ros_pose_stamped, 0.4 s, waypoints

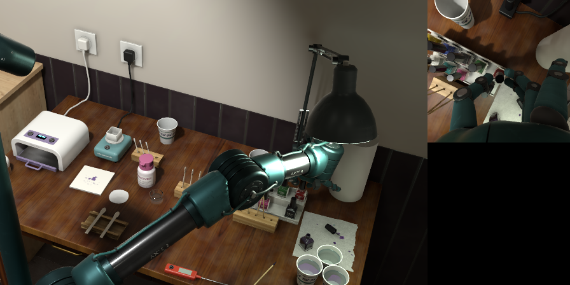R 789 275 109, 12 40 -91, 96 -29 0, 20, tips 0 -20 144, 35 97 134, 12 18 147, -12 18 146, -35 101 130. Camera -64 -776 1299, 35 69 -63, 91 -41 6
pose: {position: {x: 0.7885, y: 0.2748, z: 0.1090}, orientation: {x: -0.783, y: -0.584, z: -0.173, w: 0.126}}
gripper: {position: 0.0205}
thumb: {thumb_x: 0.0000, thumb_y: -0.0204, thumb_z: 0.1440}
index: {index_x: 0.0345, index_y: 0.0970, index_z: 0.1340}
middle: {middle_x: 0.0115, middle_y: 0.0181, middle_z: 0.1466}
ring: {ring_x: -0.0115, ring_y: 0.0184, ring_z: 0.1463}
little: {little_x: -0.0345, little_y: 0.1014, little_z: 0.1304}

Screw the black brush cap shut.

pose: {position: {x: 0.7883, y: 0.2726, z: 0.1066}, orientation: {x: -0.761, y: -0.612, z: -0.169, w: 0.133}}
thumb: {thumb_x: 0.0000, thumb_y: -0.0205, thumb_z: 0.1440}
index: {index_x: 0.0345, index_y: 0.1017, index_z: 0.1300}
ring: {ring_x: -0.0115, ring_y: 0.0185, ring_z: 0.1462}
little: {little_x: -0.0345, little_y: 0.1021, little_z: 0.1297}
